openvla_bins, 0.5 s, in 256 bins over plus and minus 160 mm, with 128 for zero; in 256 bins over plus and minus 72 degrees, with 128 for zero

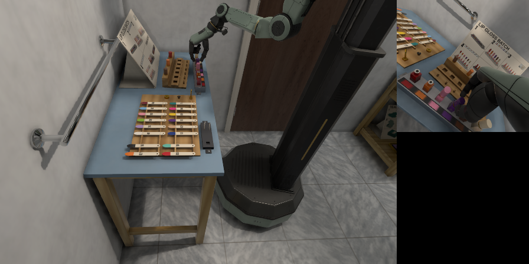R -3 -410 1217, -6 72 69, -99 4 -13, 11, tips 20 35 149, 21 78 150, 8 53 89, -13 49 80. Base. Camera 1415, 6 -72 -69

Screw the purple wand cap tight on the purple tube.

128 129 128 133 70 72 25 128 128 128 128 128 128 128 128 128 128 128 128 128 128 128
